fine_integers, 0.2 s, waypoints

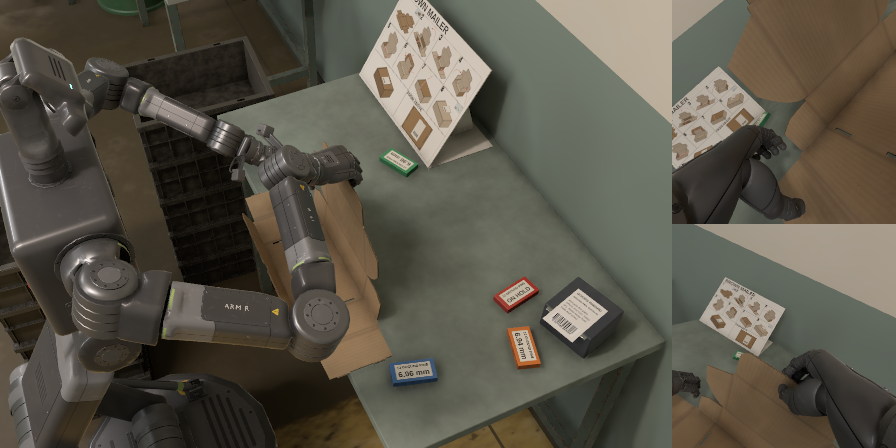R 497 25 275, 18 30 -94, 97 12 22, 0, tips 17 55 119, 21 68 125, 4 65 124, -12 63 121, -27 67 109. L 478 241 43, 20 -7 -98, -93 31 -21, 73, tips 15 -3 125, 21 -91 125, 4 -91 125, -12 -91 122, -27 -91 108. Base. Camera 72 -1005 1415, 25 60 -76, 91 -41 -3
49732,2511,27518,-19695,-23053,-5402,0,1672,5545,11946,2117,6819,12458,429,6546,12413,-1194,6333,12090,-2706,6669,10863,47827,24129,4272,-17587,24415,-2615,7303,1487,-275,12457,2116,-9091,12535,372,-9063,12488,-1239,-9130,12157,-2711,-9133,10843,0,0,0

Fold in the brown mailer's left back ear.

49756,2571,26715,-19661,-23010,-5184,0,1574,6662,11340,2071,5331,12053,425,5912,12209,-1178,6155,12033,-2702,6736,10911,50699,23670,3496,-16610,24861,-3076,7286,1498,-256,12379,2112,-9055,12534,412,-9042,12501,-1242,-9157,12156,-2799,-9230,10786,3,-14,2
